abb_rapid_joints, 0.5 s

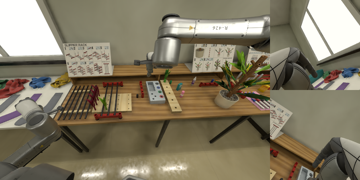R joints 102 42 -76 110 -126 75 -93, 599 55 414, 27 11 -96, 94 19 28, 14, tips 15 29 134, 17 72 136, 7 47 80, -11 43 71. L joints -29 50 1 130 -38 -89 97, 353 638 260, 34 64 -68, -15 -68 -72, 14, tips 15 -29 134, 17 -72 135, 7 -47 80, -11 -44 71. Torso joints 749. Base. Camera 135 22 713, 71 16 -69, 22 -98 0
T_ROB_R: MoveAbsJ [101.9,42.0,-75.7,109.8,-125.7,75.2,-93.1], vmax, fine, tool0;
T_ROB_R: g_MoveTo 14.2;
T_ROB_R: Set_thumb [15.1,29.5,133.7];
T_ROB_R: Set_index [16.7,72.4,135.5];
T_ROB_R: Set_middle [6.6,47.3,80.1];
T_ROB_R: Set_ring [-10.6,43.4,71.4];
T_ROB_L: MoveAbsJ [-29.2,49.8,1.4,130.1,-38.4,-88.9,97.4], vmax, fine, tool0;
T_ROB_L: g_MoveTo 14.4;
T_ROB_L: Set_thumb [15.0,-28.8,133.8];
T_ROB_L: Set_index [16.7,-72.2,135.2];
T_ROB_L: Set_middle [6.7,-46.6,80.1];
T_ROB_L: Set_ring [-10.6,-43.7,70.9];
Set_torso [749.0];
Set_base [0.0,0.0,0.0];

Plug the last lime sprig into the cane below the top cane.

T_ROB_R: MoveAbsJ [101.8,42.3,-75.7,109.9,-125.7,75.1,-93.1], vmax, fine, tool0;
T_ROB_R: g_MoveTo 13.7;
T_ROB_R: Set_thumb [15.4,29.4,133.8];
T_ROB_R: Set_index [16.5,72.1,135.4];
T_ROB_R: Set_middle [6.2,46.7,79.6];
T_ROB_R: Set_ring [-10.6,43.4,71.5];
T_ROB_L: MoveAbsJ [-29.1,49.8,1.2,130.3,-38.5,-89.1,97.3], vmax, fine, tool0;
T_ROB_L: g_MoveTo 14.1;
T_ROB_L: Set_thumb [15.2,-28.7,133.8];
T_ROB_L: Set_index [17.0,-72.0,135.3];
T_ROB_L: Set_middle [6.6,-46.7,80.3];
T_ROB_L: Set_ring [-10.6,-43.0,70.5];
Set_base [-40.3,115.7,2.4];
